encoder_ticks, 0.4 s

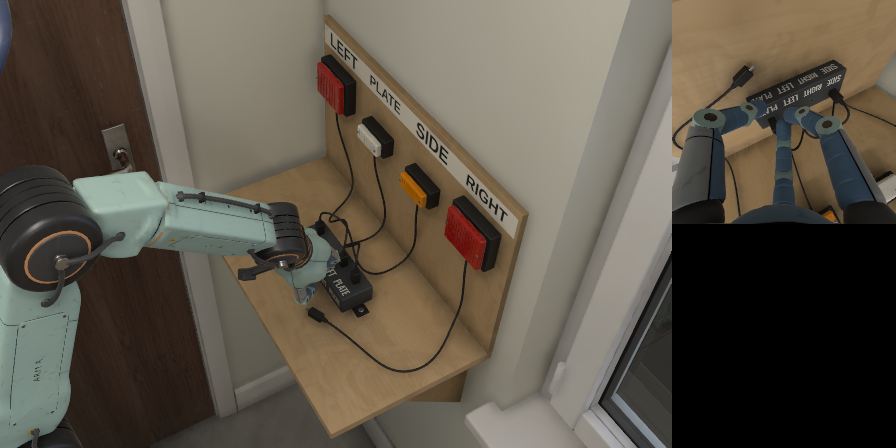R joints -9 2 119 32 26 -65, 456 140 98, 38 32 -87, 58 65 50, 15, tips 0 -30 146, 7 4 147, -8 4 147. Torso joints 164. Base. Camera 108 -615 1109, 31 60 -73, 89 -46 0
1943,2068,3403,2415,2341,1306,15,0,-30,146,7,4,147,-8,4,147,164,0,0,2048

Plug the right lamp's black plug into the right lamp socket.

1998,2136,3309,2412,2523,1410,15,0,-30,146,7,4,147,-6,4,146,164,0,0,2048
